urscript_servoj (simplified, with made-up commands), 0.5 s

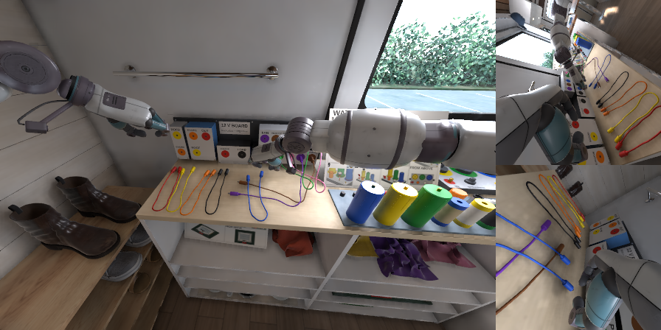R joints 131 43 -103 105 63 -41 -3, 831 -77 38, 46 -19 -87, 35 94 -2, 13, tips 24 35 133, 26 82 135, 8 54 93. L joints 136 74 -87 113 105 -51 -59, 740 298 233, 61 4 -79, -8 100 -1, 13, tips 24 -34 133, 26 -82 135, 9 -54 93. Torso joints 289. Base. Head 0 35. Camera 263 0 455, 81 0 -58, 0 -100 0
right: servoj([2.2789, 0.7592, -1.7923, 1.8404, 1.1007, -0.7224, -0.0605])
right: rq_move(227)
right: set_thumb([0.024, 0.035, 0.133])
right: set_index([0.026, 0.082, 0.135])
right: set_middle([0.008, 0.054, 0.093])
left: servoj([2.3824, 1.2851, -1.5122, 1.9795, 1.8266, -0.8838, -1.0363])
left: rq_move(226)
left: set_thumb([0.024, -0.034, 0.133])
left: set_index([0.026, -0.082, 0.135])
left: set_middle([0.009, -0.054, 0.093])
set_torso([0.289])
set_base([0.000, 0.000, 0.0000])
set_head([-0.0017, 0.6194])

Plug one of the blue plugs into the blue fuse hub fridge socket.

right: servoj([2.2724, 0.7417, -1.7926, 1.8229, 1.1006, -0.7216, -0.0549])
right: rq_move(226)
right: set_thumb([0.024, 0.034, 0.133])
left: servoj([2.3598, 1.2946, -1.4681, 1.8516, 2.0493, -0.9526, -1.3997])
left: set_index([0.025, -0.083, 0.135])
left: set_middle([0.009, -0.055, 0.093])
